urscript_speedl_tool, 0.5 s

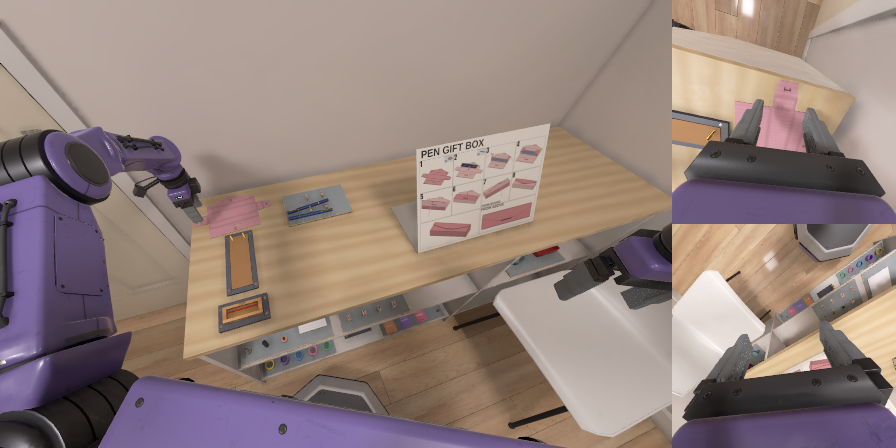R 424 380 154, 0 100 0, -99 0 14, 94. L -438 582 505, 0 100 0, -37 1 93, 56. Base. Head 8 52. Camera 1413, 0 79 62, 100 0 0

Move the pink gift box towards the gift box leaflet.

speedl(in_tool([0.000, 0.000, 0.000, 0.00, 0.00, 0.00]), a=5) # right
rq_move(0) # right
speedl(in_tool([0.002, 0.003, 0.022, 0.00, 0.00, 0.00]), a=5) # left
rq_move(103) # left
set_base([0.000, 0.000, 0.000])
set_head([0.00, 0.00])
